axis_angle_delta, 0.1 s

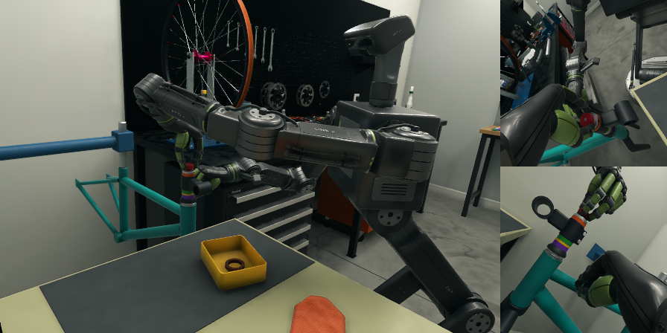R 526 -93 18, 63 36 -69, 61 33 72, 0, tips 14 41 124, 21 51 126, 4 50 125, -12 51 122, -28 53 109. L 527 -5 146, 1 -1 -100, 65 76 0, 18, tips 17 -31 124, 24 -64 126, 6 -64 125, -10 -43 56, -22 -42 51. Base. Camera 415 896 414, -6 -96 -28, -100 5 6

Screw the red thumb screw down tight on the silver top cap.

right position: 0.0 0.0 0.0; rotation: 0.56 0.48 0.68 0.1; thumb: 0.0 0.2 -0.1; index: -0.1 -0.3 -0.1; middle: 0.0 -0.1 0.0; ring: 0.0 0.0 0.0; little: 0.0 0.1 0.0
left position: 0.1 0.0 0.1; rotation: 0.10 0.02 -0.99 5.5; gripper: 0.4; thumb: -0.2 -2.0 -0.7; index: -0.3 1.5 -0.5; middle: 0.0 0.9 -0.3; ring: 0.0 0.0 0.0; little: 0.0 0.0 0.0
base: 0.0 0.0 0.0
